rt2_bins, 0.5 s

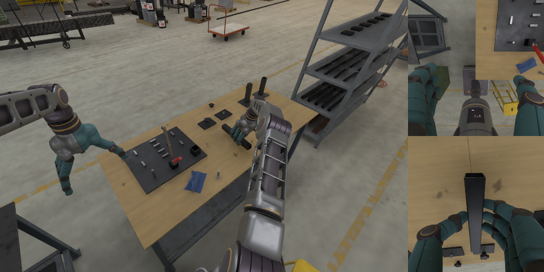R 640 -900 994, 21 3 -98, 8 100 5, 34, tips 0 -34 231, 37 27 234, 0 28 235, -37 28 235. L 697 -5 1336, 0 0 -100, 0 -100 0, 202, tips 0 120 232, 37 -117 234, 0 -117 234, -37 -117 234. Camera 42 -59 1991, 55 -45 -70, -63 -77 0

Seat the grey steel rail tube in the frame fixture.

0 187 169 163 129 128 84 231 128 128 128 128 128 128 128 128 128 128 128 128 128 128 128 128 128 128 0 128 128 128 128 128 128 128 128 128 128 128 128
